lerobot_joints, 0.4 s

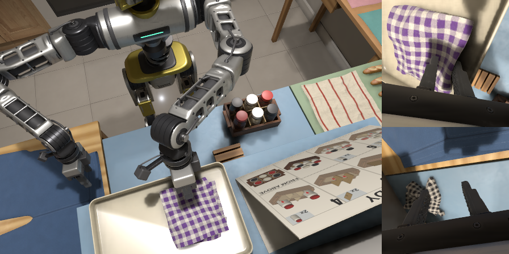R joints 100 79 -109 118 -106 66 -47, 432 -347 1003, 34 0 -94, -94 0 -34, 54. L joints 106 -3 -85 48 79 -88 -39, 605 -28 1201, 42 0 -91, -91 0 -42, 24. Torso joints 484. Base. Camera 713 -22 1849, -38 7 -92, 28 96 -4
{"right_j1.pos": 100.1, "right_j2.pos": 78.6, "right_j3.pos": -109.1, "right_j4.pos": 117.7, "right_j5.pos": -106.2, "right_j6.pos": 65.9, "right_j7.pos": -47.0, "right_grip.pos": 49, "left_j1.pos": 105.7, "left_j2.pos": -3.3, "left_j3.pos": -84.9, "left_j4.pos": 48.2, "left_j5.pos": 79.4, "left_j6.pos": -87.8, "left_j7.pos": -38.7, "left_grip.pos": 22, "t1.pos": 484.3, "forward.pos": 0.0, "left.pos": 0.0, "turn_left.pos": 0.0}

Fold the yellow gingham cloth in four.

{"right_j1.pos": 100.0, "right_j2.pos": 78.4, "right_j3.pos": -109.1, "right_j4.pos": 117.9, "right_j5.pos": -106.4, "right_j6.pos": 66.0, "right_j7.pos": -47.1, "right_grip.pos": 49, "left_j1.pos": 106.1, "left_j2.pos": -3.5, "left_j3.pos": -84.5, "left_j4.pos": 47.8, "left_j5.pos": 79.5, "left_j6.pos": -88.3, "left_j7.pos": -39.0, "left_grip.pos": 22, "t1.pos": 484.4, "forward.pos": 0.0, "left.pos": 0.0, "turn_left.pos": 0.0}
